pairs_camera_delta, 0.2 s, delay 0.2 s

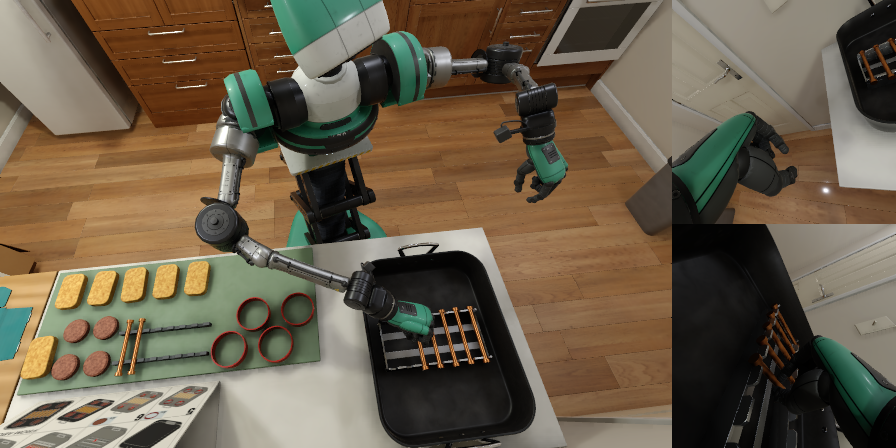R 198 271 763, 25 82 51, 97 -19 -16, 1, tips 15 34 124, 16 57 126, 7 44 65, -11 42 58, -22 41 53. L 461 -74 780, 3 51 86, -53 -72 45, 10, tips 15 -29 124, 15 -64 125, 7 -44 74, -10 -40 66, -21 -39 59. Base. Camera 846, -2 -51 -86

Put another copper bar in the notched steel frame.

R: position x=+0 y=+1 z=+0 grip=+6 thumb thumb_x=+0 thumb_y=-5 thumb_z=+0 index index_x=-1 index_y=+5 index_z=+0 middle middle_x=+0 middle_y=+0 middle_z=+0 ring ring_x=+0 ring_y=+0 ring_z=+0 little little_x=+0 little_y=+0 little_z=+0 | L: position x=+0 y=+0 z=+0 grip=+1 thumb thumb_x=+0 thumb_y=+0 thumb_z=+0 index index_x=+0 index_y=+1 index_z=+0 middle middle_x=+0 middle_y=+0 middle_z=+0 ring ring_x=+0 ring_y=+0 ring_z=+0 little little_x=+0 little_y=+0 little_z=+0 | base forward=+0 left=+0 turn_left=+0.0
